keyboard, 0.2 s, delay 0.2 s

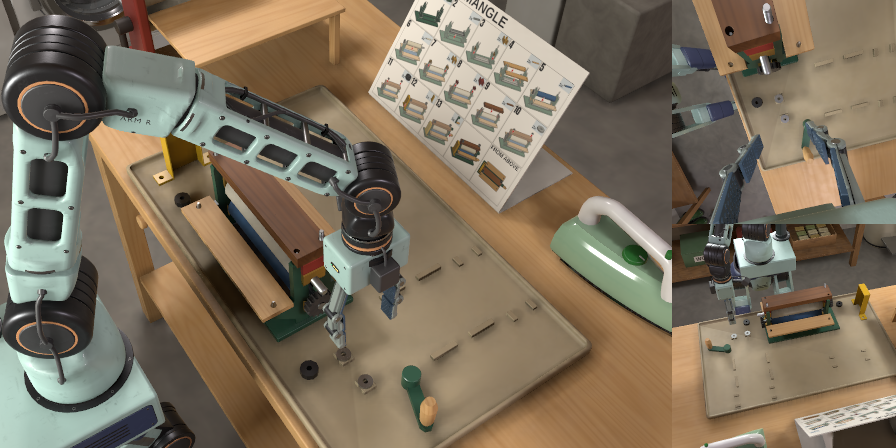R 42 936 647, 1 100 0, 83 -1 56, 76. Base. Camera 1112, 0 75 66, 100 0 0

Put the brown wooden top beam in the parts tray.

> a24 r15 w35
